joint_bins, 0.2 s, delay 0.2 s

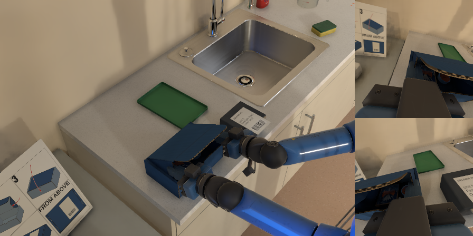R joints -40 -4 90 -70 -55 83, 536 -56 105, 92 -24 -32, -26 -97 -3, 2. L joints -7 -8 95 22 -17 -21, 583 129 107, 92 -22 -32, -22 -97 3, 2. Torso joints 845. Base. Camera 189 737 1049, 37 -60 -71, -87 -49 -3

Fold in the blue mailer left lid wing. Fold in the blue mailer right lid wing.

133 131 138 150 120 103 0 128 133 137 117 101 137 1 128 128 128 128
